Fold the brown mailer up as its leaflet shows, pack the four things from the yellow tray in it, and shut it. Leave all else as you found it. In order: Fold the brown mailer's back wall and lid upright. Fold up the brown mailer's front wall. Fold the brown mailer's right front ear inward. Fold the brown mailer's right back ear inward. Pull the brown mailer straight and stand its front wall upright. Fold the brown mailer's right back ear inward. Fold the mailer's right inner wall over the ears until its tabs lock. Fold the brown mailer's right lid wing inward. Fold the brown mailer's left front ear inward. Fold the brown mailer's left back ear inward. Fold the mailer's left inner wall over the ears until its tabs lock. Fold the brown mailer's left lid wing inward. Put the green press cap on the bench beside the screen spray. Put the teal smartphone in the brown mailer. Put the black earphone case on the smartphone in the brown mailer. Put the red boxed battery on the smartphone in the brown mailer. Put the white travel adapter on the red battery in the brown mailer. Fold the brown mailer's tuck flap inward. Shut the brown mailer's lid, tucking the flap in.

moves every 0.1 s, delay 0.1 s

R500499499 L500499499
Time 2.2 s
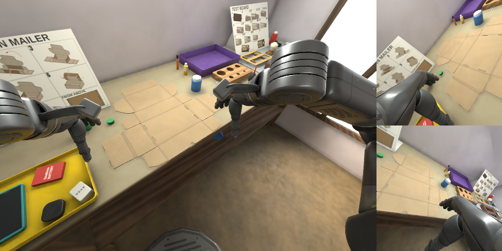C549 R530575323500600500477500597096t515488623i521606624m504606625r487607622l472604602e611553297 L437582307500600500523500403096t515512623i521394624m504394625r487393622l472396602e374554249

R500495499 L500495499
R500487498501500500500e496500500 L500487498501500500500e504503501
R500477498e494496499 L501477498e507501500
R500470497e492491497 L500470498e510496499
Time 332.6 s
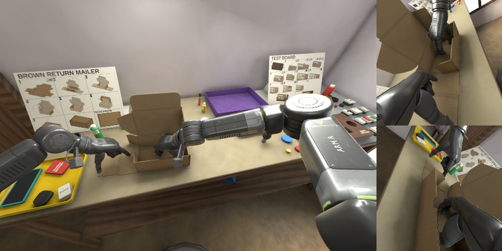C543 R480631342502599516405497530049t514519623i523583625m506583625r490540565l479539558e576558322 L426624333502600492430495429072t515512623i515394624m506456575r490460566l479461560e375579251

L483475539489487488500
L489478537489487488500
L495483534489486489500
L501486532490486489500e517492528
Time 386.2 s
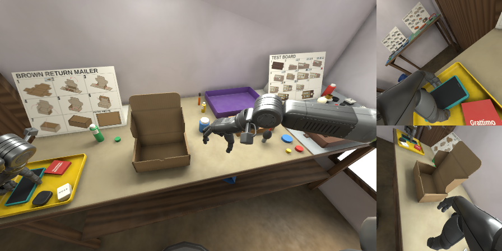C544 R528606337500600500415500553074t515502624i524591626m506591625r490540566l478539559e619549291 L353631308500600500597500523062t515492625i523415626m507415625r491460560l479461554e367568236

Ll500499498
hold
Lt501483498r499499499
hold
Lr499499499l500499499
L500502499
L500499499
L500493499i499508499r500498499l500499500
L500486499e499493500
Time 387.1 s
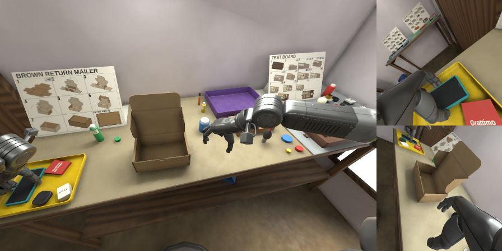C544 R528606336500600500415500553074t515502624i524591626m506591625r490540566l478539559e619549291 L354631307500600500597500523061t515491624i524415626m507415625r490458556l478459551e367568236

L500477499e498489499
L500472499
L501475499
hold
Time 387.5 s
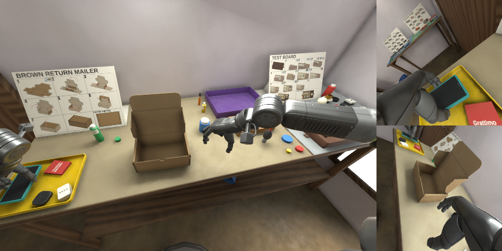C544 R528606336500600500415500553074t515502624i524591626m506591625r490540566l478539559e620549291 L354623307500600500597500522061t515491624i523415625m507415625r490457556l478458551e366565235

L501494499
hold
hold
L519494502500508500500
L537489504500516500500
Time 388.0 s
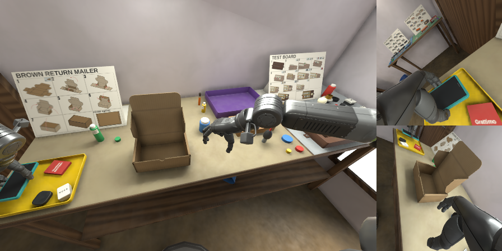C544 R528606336500600500415500553074t515502624i524591626m506591625r490540566l478539559e620549291 L354621307500600500597500523061t515491624i523415625m507415625r490457556l478458551e366564235

L550486506500521500500
L551486506500521500500
L551489506500521500500
L550491506500521500500e502498509
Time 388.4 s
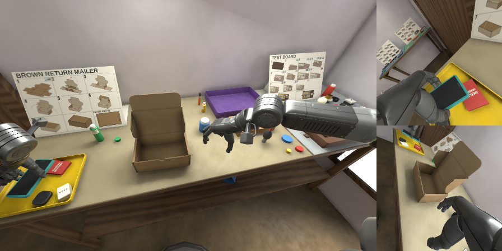C544 R528606336500600500415500553074t515502624i524591626m506591625r490540566l478539559e620549291 L372617310500600500600500495061t515491624i523415625m507415625r490457556l478458551e366564236

L550493506500521500500e503498512
L550493506500521499500e504499514
L551494505499521499500e505501516
L550493505500521499500e506502517
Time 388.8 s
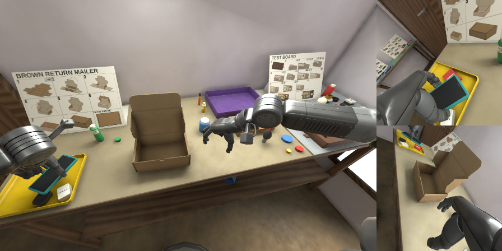C544 R528606337500600500415500553074t515502624i524591626m506591625r490540566l478539559e620549291 L389615312499600500596501471061t515491624i523415625m507415625r490457556l478458551e367564240

L551493506500521500500e508500522
L550494506500521500500
L550493506500521500500
L550493505500521499500
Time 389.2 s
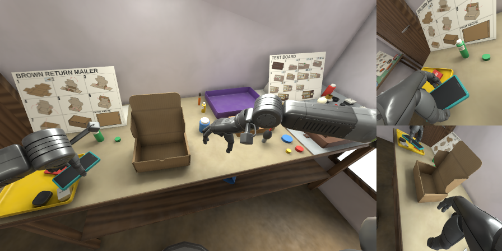C544 R528606336500600500415500553074t515502624i524591626m506591625r490540566l478539559e619549291 L408612314499600500584500446061t515491624i523415625m507415625r490457556l478458551e370564248

L550492505500521499500
L550492505500522499500
L551492506500521500500e518498529
L553494507500520500500e521497532
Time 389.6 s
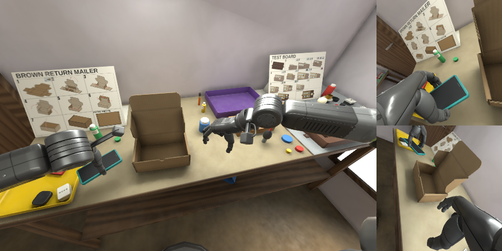C544 R528606336500600500415500553074t515502624i524591626m506591625r490540566l478539559e619549291 L429610317500600500563500422061t515491624i523415625m507415625r490457556l478458551e377565261

L556495508500519500500
L557496509500519499500
L557496509500519499500
L557497510500518499500e532501531
